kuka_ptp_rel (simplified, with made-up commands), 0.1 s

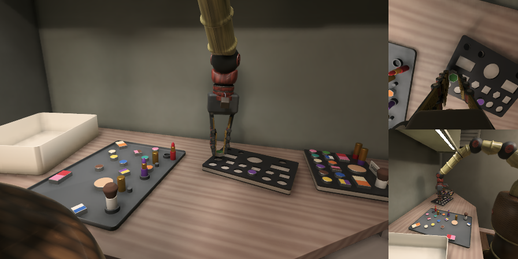R joints 1 54 17 64 0 45 -23, 766 -15 62, 0 0 -100, 37 -93 0, 24. Torso joints 365. Base. Camera 80 -189 350, 89 34 -31, 37 -93 2

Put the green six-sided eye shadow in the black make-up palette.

PTP_REL {A1 0.01, A2 0.05, A3 0.02, A4 -0.03, A5 0.02, A6 -0.07, A7 -0.28}
GRIP(16.6)
